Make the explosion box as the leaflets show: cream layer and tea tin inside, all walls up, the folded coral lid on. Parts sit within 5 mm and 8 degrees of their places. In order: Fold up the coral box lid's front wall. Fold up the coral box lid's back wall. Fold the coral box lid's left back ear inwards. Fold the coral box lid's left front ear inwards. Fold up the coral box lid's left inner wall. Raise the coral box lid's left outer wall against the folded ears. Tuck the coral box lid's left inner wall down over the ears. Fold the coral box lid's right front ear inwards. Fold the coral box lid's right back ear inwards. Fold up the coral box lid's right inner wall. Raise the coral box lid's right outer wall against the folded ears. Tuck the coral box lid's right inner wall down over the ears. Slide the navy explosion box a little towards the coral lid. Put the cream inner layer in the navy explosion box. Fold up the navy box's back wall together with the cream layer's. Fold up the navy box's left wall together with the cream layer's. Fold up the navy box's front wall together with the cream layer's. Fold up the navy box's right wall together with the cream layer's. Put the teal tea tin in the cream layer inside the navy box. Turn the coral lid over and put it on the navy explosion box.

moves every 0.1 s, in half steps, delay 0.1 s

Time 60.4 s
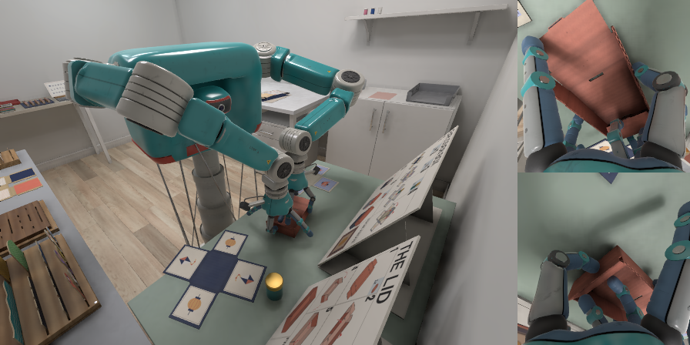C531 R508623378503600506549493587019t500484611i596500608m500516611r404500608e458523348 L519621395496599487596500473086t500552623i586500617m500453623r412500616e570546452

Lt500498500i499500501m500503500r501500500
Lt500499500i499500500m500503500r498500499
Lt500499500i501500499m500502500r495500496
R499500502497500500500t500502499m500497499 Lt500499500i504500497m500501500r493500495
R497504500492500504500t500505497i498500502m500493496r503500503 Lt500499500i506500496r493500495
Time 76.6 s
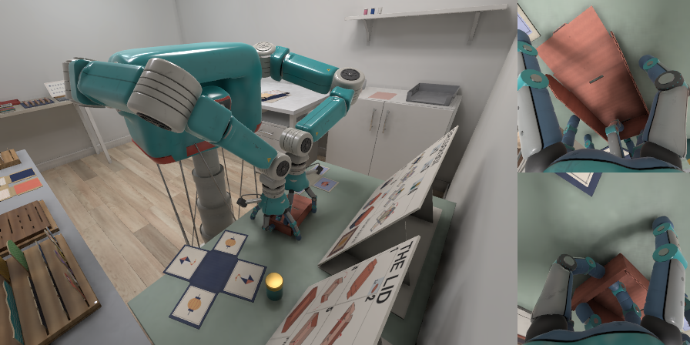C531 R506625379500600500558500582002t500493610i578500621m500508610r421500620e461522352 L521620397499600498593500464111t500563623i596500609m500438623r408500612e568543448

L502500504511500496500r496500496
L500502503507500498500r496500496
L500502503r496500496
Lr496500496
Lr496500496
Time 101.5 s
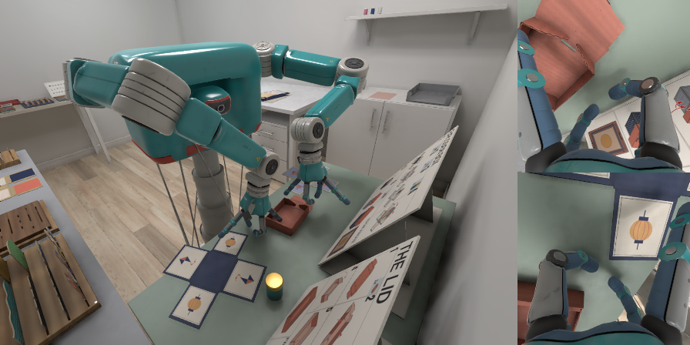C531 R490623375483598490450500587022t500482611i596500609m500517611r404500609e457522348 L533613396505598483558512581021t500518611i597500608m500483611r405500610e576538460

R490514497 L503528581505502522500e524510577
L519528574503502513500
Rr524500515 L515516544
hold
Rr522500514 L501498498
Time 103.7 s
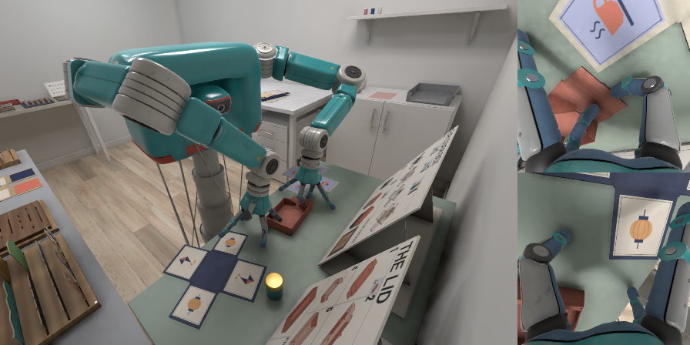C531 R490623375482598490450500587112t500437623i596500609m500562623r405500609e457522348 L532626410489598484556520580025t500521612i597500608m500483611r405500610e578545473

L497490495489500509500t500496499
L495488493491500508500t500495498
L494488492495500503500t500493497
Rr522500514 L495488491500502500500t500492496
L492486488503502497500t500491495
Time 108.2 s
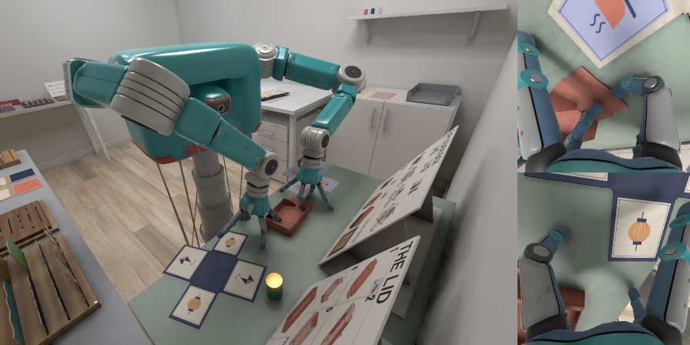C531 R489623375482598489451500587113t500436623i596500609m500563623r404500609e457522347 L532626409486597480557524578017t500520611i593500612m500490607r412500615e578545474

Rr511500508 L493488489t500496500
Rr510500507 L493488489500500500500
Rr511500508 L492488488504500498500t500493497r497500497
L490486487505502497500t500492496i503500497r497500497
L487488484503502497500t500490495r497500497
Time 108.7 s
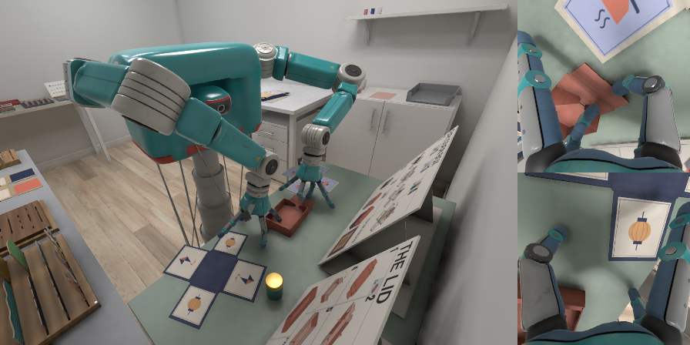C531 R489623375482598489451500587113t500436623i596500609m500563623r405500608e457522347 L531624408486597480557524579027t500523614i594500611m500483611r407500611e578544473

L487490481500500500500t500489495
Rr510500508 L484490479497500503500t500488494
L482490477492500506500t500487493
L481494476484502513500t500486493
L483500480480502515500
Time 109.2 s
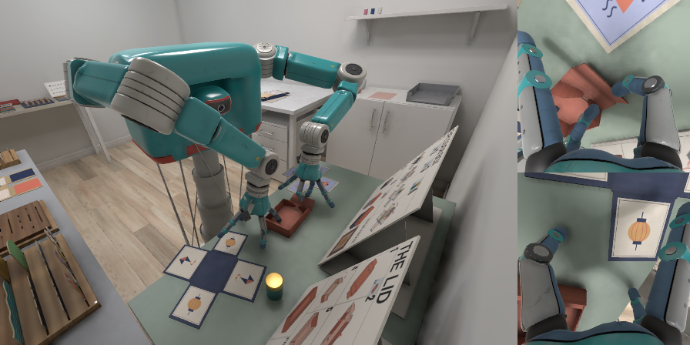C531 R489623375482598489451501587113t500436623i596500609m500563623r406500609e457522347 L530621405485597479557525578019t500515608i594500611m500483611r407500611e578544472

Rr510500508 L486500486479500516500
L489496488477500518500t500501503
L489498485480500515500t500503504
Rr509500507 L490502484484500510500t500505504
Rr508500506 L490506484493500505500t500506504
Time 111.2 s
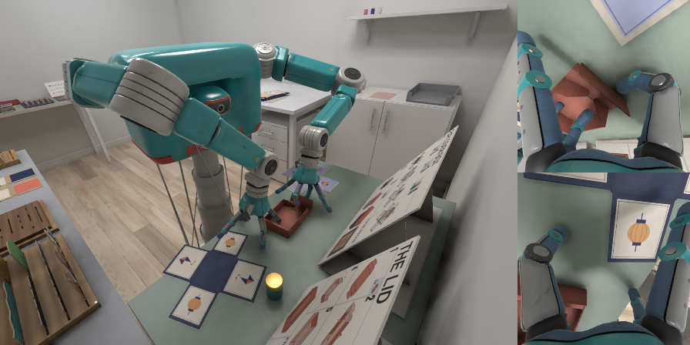C531 R489623374482598489451500587113t500436623i596500609m500563623r404500609e457522347 L528624403482595475556531577046t500530611i594500611m500470611r407500611e577547472

L493514489512502492500e488500456
L485528480523504485500
L484518476517502489500
Rr507500506 L484506482t500502502
L489498488493500505500t500498501i502500498m500504499r498500498
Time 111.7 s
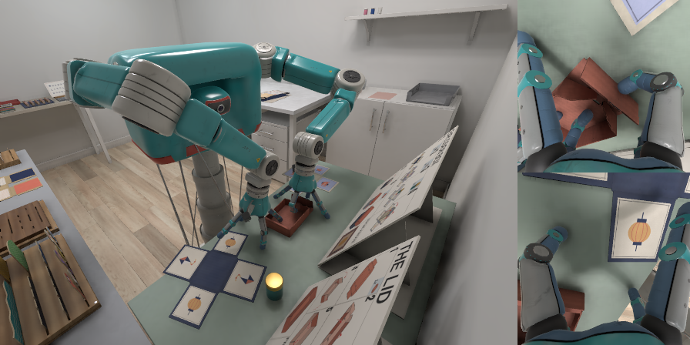C531 R489623375481598489451500587113t500436623i596500609m500563623r401500605e457522348 L526627400490599487559516579049t500533610i594500611m500470611r407500611e573547460

L494492495484502513500t500494500i499500501m500506498r501500501
L498488499471502522500t500491499i496500503m500508497r504500503
L500482503457500532500t500492499i495500504m500504499r505500504
Rr508500507 L500478503449500538500t500491498i495500504m500503499r505500504
Rr509500508 L499478502448502540500t500493499i495500503m500499501r505500503
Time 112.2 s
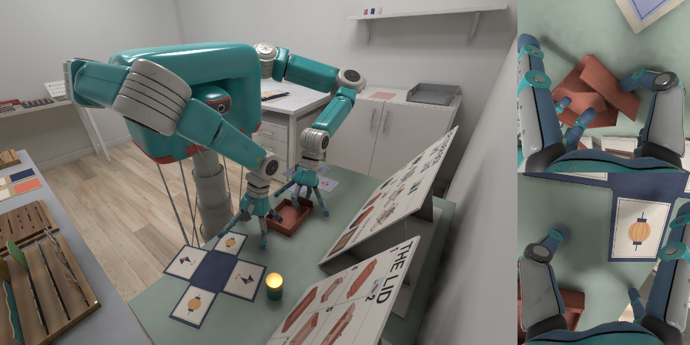C531 R489623375481598489451500587113t500436623i596500609m500563623r401500605e457522348 L526623400470587461552549570042t500533611i589500615m500477609r411500615e578549478

L494480498451502537500t500494499i499500501r501500501
Rr510500508 L488484490457500532500r499500499
Rr510500509 L484486484465500526500t500493499i499500500m500502500r500500499
Rr510500509 L483488480473500519500i500500499m500502499r500500499
Rr511500509 L484494482481498513500t500496501i499500501m500505498r499500499e495512493
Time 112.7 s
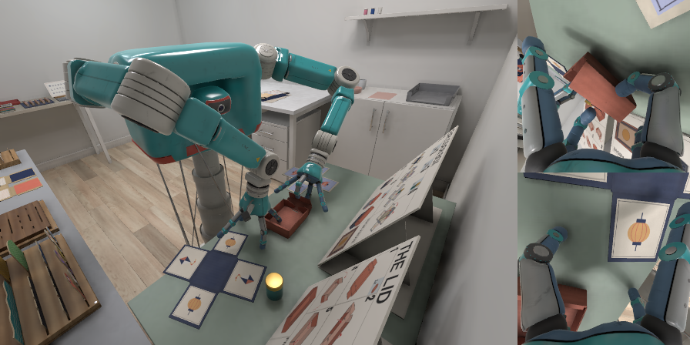C531 R489623374482598489451501587113t500436623i596500609m500563623r404500608e457522347 L524617398451560437537580548032t500523607i586500617m500477609r416500618e579548488

Rr510500508 L490498487488498508500t500500503i495500503m500503499r498500499e493522502
Rr511500509 L497498495493500505500t500499501m500502500e495516506
L498500499t500498501i498500501m500501501r496500498e498508506
Rr512500510 L502502501t500497500i499500500m500502500
L503502503t500497500m500502500r497500498
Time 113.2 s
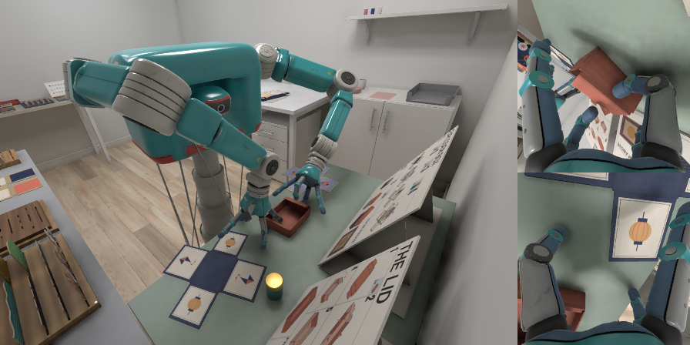C531 R489623375482598489451500587113t500436623i596500609m500563623r401500606e457522348 L523618396449555434533584543028t500522609i583500618m500481609r414500617e578552489

Rr513500511 L503502503t500497500m500503500
L502504501
Rr514500511 Lt500498500i501500500m500502500
L500502503t500498500i502500499m500502500r499500499
Lt500498500m500502500
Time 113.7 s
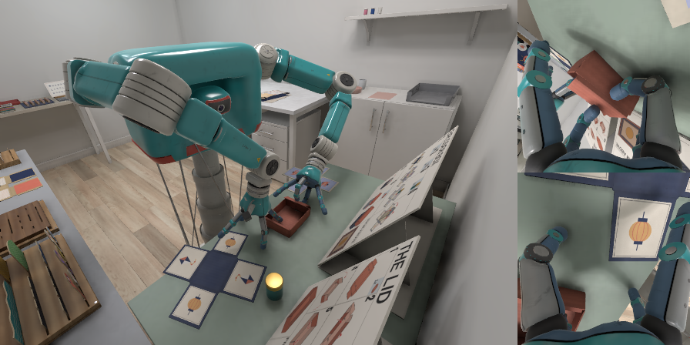C531 R489623375482598489451500587113t500436623i596500609m500563623r402500607e457522348 L523619397449555433533584543022t500519609i583500618m500484609r412500615e577554490

Lt500498500m500502500r499500499
Rr515500511 Lt500498500m500502500
Lt500498500m500502500
Rr516500512 Lt500498500m500502500
Rr515500511 Lt500497500m500502500
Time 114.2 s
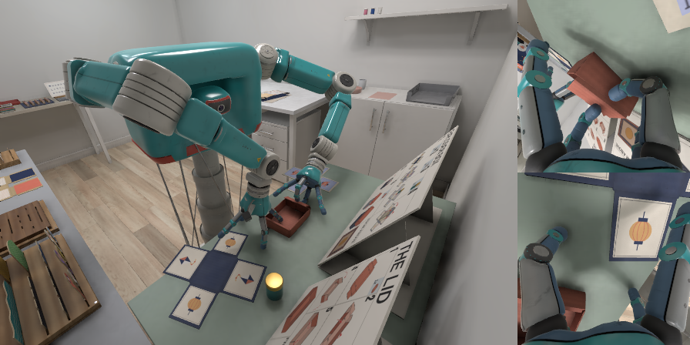C531 R489623375482598489451500587113t500436623i596500609m500563623r402500606e457522348 L523619397449555433533584543017t500517609i584500618m500486609r414500617e577554490

Rr515500512 Li501500499
Lm500502500
Lt500500502i511500492m500496503r493500495
Rr517500513 Lt500501502i510500493r493500494
Lm500496502
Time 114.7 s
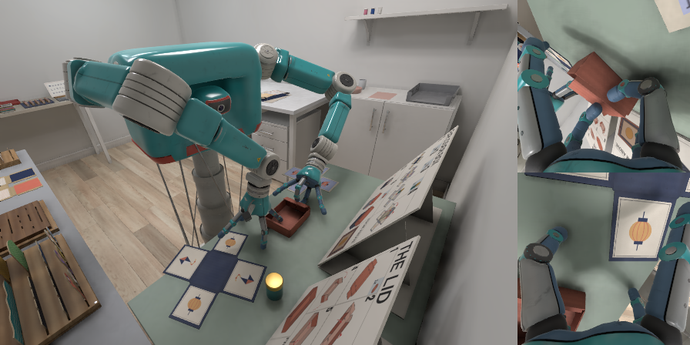C531 R489623375482598489451500587113t500436623i596500609m500563623r402500607e457522348 L523619397449554433533584543016t500515610i591500613m500485611r411500615e577554490

Rr518500513 Lt500502502i505500496
Lr496500497
Rr518500513 L502500494503504497500
Rr518500513 L503500490505508497500
Rr518500513 L502498491r497500497
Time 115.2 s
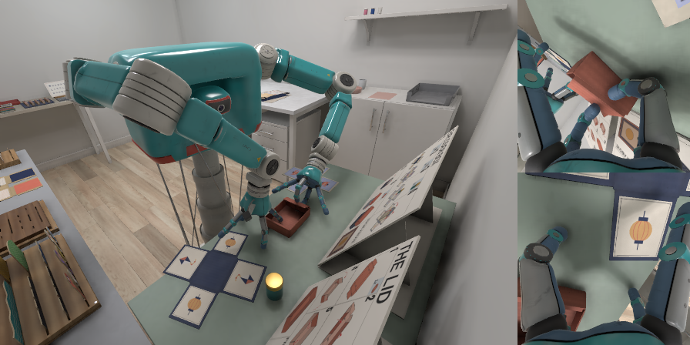C531 R490623375482598489451500587113t500436623i596500609m500563623r403500607e457522348 L524619397448557436536582544020t500517612i596500609m500484611r407500612e577554489

Rr519500513 Lr497500497
R500498500500500500500r519500514 L500498500500500500500r497500497
hold
Rr515500510 Lt500499500r497500497
Rr510500506 Lt500499499
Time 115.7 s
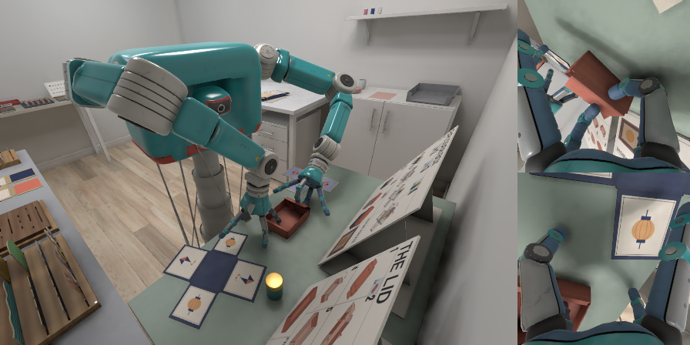C531 R490622375485598491451500587113t500436623i596500609m500563623r411500615e456521347 L524619396448557437536582544020t500517612i596500609m500484611r408500612e577554489

Rr508500505
Rr507500504
Rr506500504
Rr506500504
R497506500496500507500r505500504
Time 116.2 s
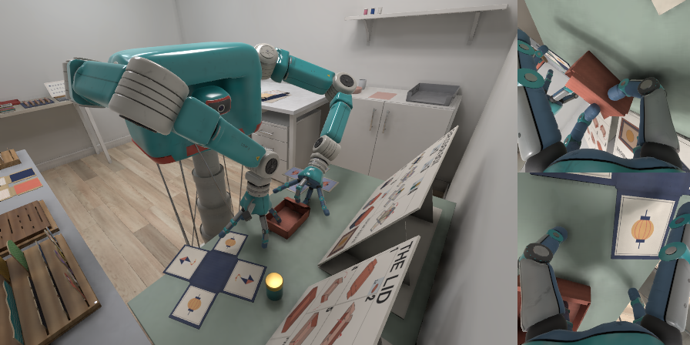C531 R490622375484598491451501587113t500436623i596500609m500563623r410500614e456521347 L524619396448557437536582544019t500516611i596500609m500484611r408500612e577554489

R496510502495500509500r504500503
R497514503495500512500r503500502 L497498497501502498500
R500516503494500513500r501500500 L494500492503506497500
R497518503r502500501 L492500488511506491500
Rr501500500 L493500489518502484500
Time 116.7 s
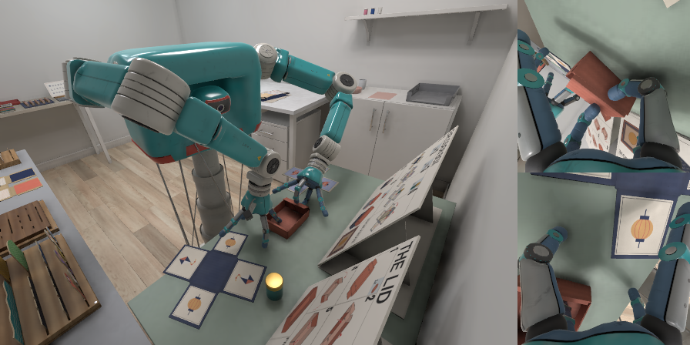C531 R490622375483598490452501587113t500436623i596500609m500563623r410500614e457522347 L523620395448561441540579546019t500517611i596500609m500484611r408500612e578551484

Rr500500499 L496498492516500487500e508452450
Rr499500499 Lt500499500e502480476
Rr499500498
Rr498500498
Rr498500497
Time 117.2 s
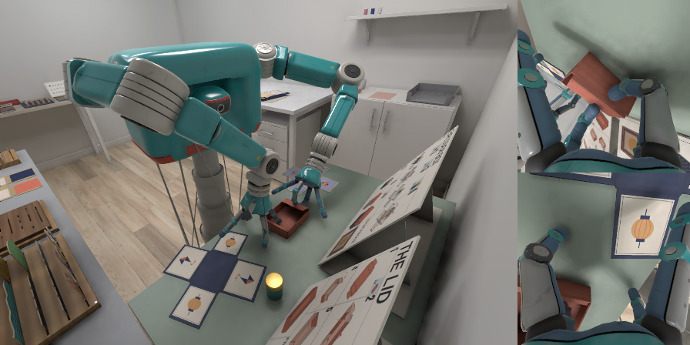C531 R490623375484598490452501587113t500436623i596500609m500563623r409500613e457522347 L523620395452569445545573552020t500517611i596500609m500484611r408500612e579544478

Rr497500496
Rr497500496 Lt500498501
Rr497500495 L497500495509500492500
Rr497500495 L495500493524500481500
Rr496500494 L494502492533500473500
Rr495500493 L494502492534500471500
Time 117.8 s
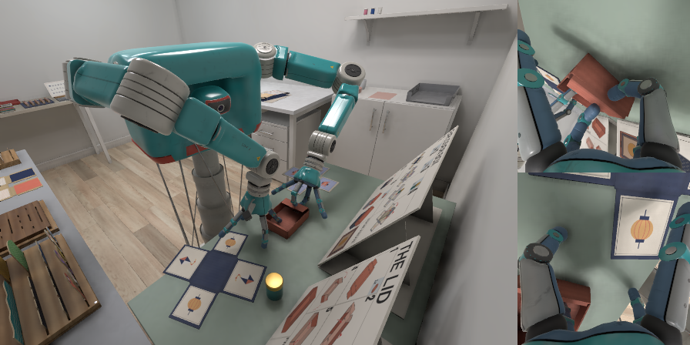C531 R490623375483598490452501588113t500436623i596500609m500563623r408500612e457522347 L523621395462582457554557562019t500516611i596500609m500484611r408500612e578543472

Rr494500493 L495504493536500470500
Rr494500492 L495506493537500468500
Rr493500491 L497510495538500467500
Rr494500491 L494510495541500467500r495500496
R509494511r497500495 L494510498534500471500t500495496i499500501m500505497r496500497
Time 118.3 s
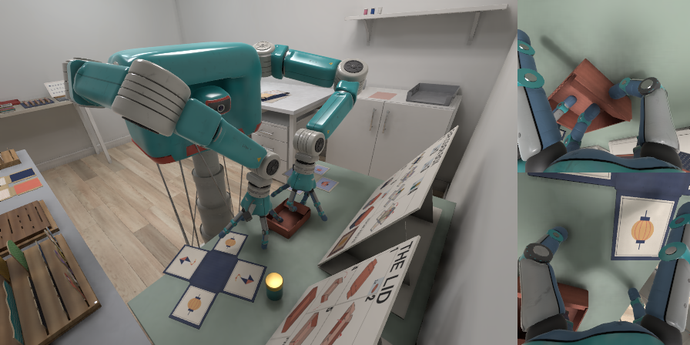C531 R490623375482598490452501588113t500436623i596500609m500563623r403500608e457522348 L523623395491599489565514575021t500518613i596500609m500484611r408500612e571538450

R524468518495498512500r497500494 L496510499523500482500t500491494i495500504m500509495r499500499
R523452516r496500494 L500512506512500492500t500490493m500511493r504500503e482500475
R509448508r499500498 L504510508t500494497i495500504m500509495r505500504
R507466504503490497500r501500501 L500506506i495500504r505500504
R519486503512476489500 L500508506t500497500i495500504m500507497r505500504
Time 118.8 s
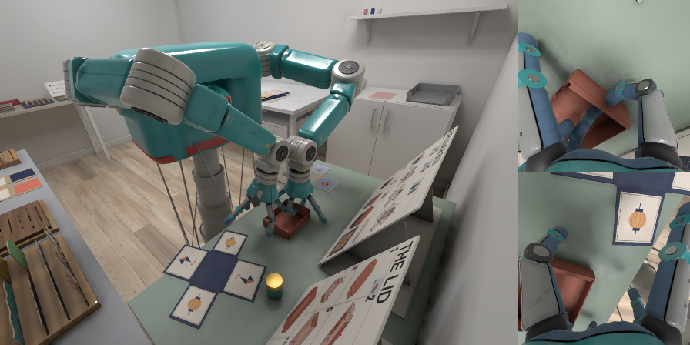C531 R494614377480597488449500586113t500436623i596500609m500563623r404500609e459518350 L524625395500600500566500576008t500511608i590500613m500489608r410500614e567537444

R525496505517468483500e484500482 Li494500504r506500504
R526498503517466483500r498500498e484502482 Li494500504
R526498503517466483500r498500498e484504482 Lt500497500i494500504m500507497
R527498505518466481500t500501500m500499500r499500499 Li494500503r504500502
R527500505518468481500r498500498 Lr504500502
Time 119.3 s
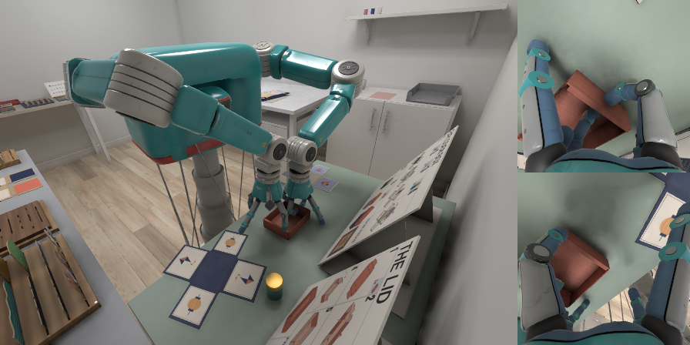C531 R502613378498600501424498565113t500436623i596500609m500563623r405500610e454519345 L524626395500600500566500576005t500510608i582500619m500491608r417500618e567538444

R525506505517468483500t500502500m500498500r499500499 Lt500496499m500507497r504500502
R522518505514472486500t500502501m500496501 Li496500502r504500502
R519536508512478489500t500501500m500499500 L499504504i495500502m500508496r504500502
R510532506506488492500t500502501m500496501 L499504504501500498500
R503514503503496497500t500507501i499500501m500490501r499500499
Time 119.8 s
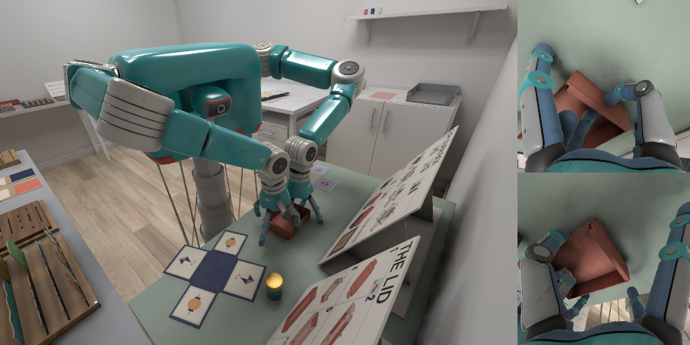C531 R508620380508599513411501546109t500437623i596500609m500560624r406500611e451528342 L524626396500600500566500575004t500509609i579500620m500491608r421500620e567538444

Rt500508501i497500503m500489501r501500501
Rt500509500i495500504m500488500r503500502 Lt500496499m500508495r503500501
Rt500497499i501500499m500506499r497500497 Lt500495498m500509494
R502500501495500503500t500499499i503500497 Lt500492496m500513491
R510500501488500508500t500498499m500509499 Lt500492495m500514490
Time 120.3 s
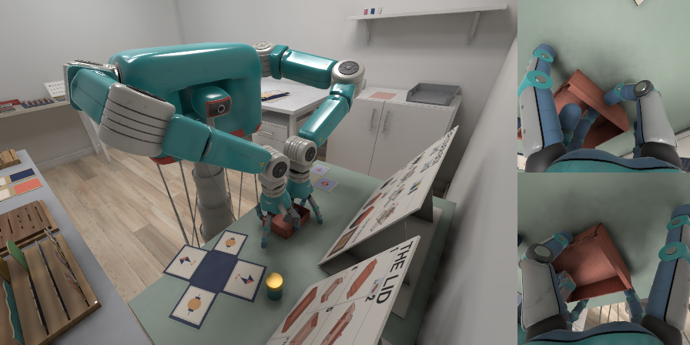C531 R508620380507599512411501546101t500441623i594500610m500555624r406500610e452528343 L524626396500600500566500575004t500509609i578500620m500492609r423500621e567538444

R510498498484500510500t500501500 Lt500492495m500514489
R503498497484500510500 Lt500492495
R498498496485500508500
R497498495486502507500
R495500496488500505500
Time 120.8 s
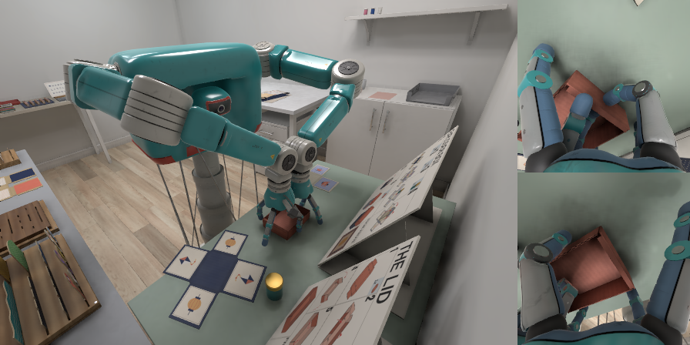C531 R509620379499600499411500546104t500441623i596500608m500559623r401500606e458527349 L524626396500600500566500575003t500508609i578500620m500492609r423500621e567538444

R497500497492500504500r502500502
Lt500492496i497500502m500515488
R496502499
Rr504500505
Rr505500505
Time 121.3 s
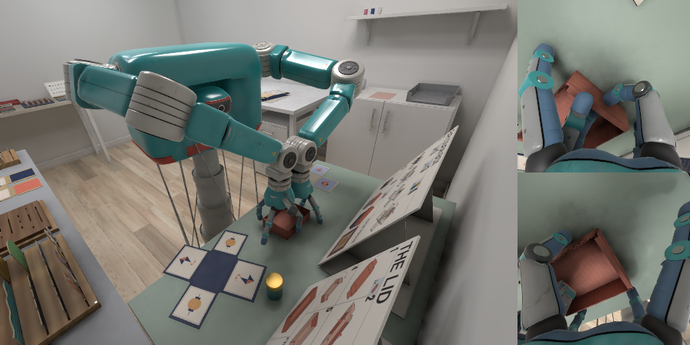C531 R509620378498600496411500547104t500441623i596500608m500559623r399500603e459526349 L524626396500600500566500575002t500508609i578500621m500492609r423500621e567538444

Rr507500507
Rr507500507
Rt500502500m500499500r508500508
R500502500503500500500t500504500m500495500r505500505e500500500
R500502503509500495500t500511501i497500503m500485501r506500506e491502489
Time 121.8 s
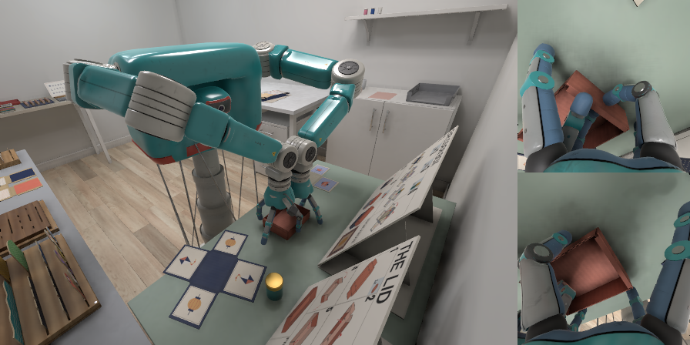C531 R509620378499600498411500547101t500443623i596500608m500557623r401500606e458526349 L524626396500600500566500576002t500508609i578500621m500493609r423500621e567538444

R499502502514500493500t500516500i495500504m500476500r507500506 Lt500493496m500515486
R500500500512500495500t500520498i495500504m500471497r507500506
Rt500519498i495500504
R499498502t500516498i495500504m500477497r505500504
R496498499492498504500t500512499i495500504m500483498r505500504
